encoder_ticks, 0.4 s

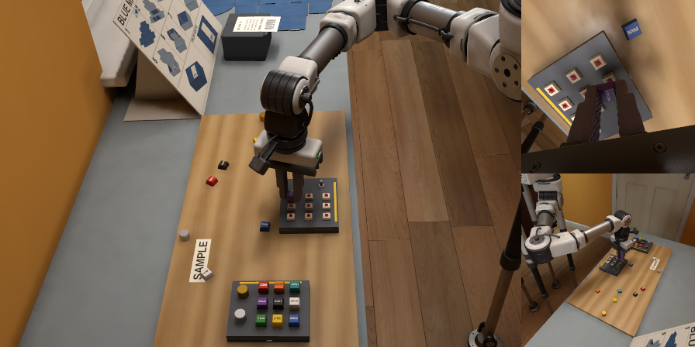R joints 60 83 -90 126 -96 93 -6, 631 22 73, 1 1 -100, 95 -32 1, 17. Torso joints 589. Base. Camera 570 855 885, 10 -73 -67, -99 -5 -9
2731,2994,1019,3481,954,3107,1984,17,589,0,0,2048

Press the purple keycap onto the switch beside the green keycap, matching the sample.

2807,3003,995,3542,954,3095,1771,0,589,0,0,2048
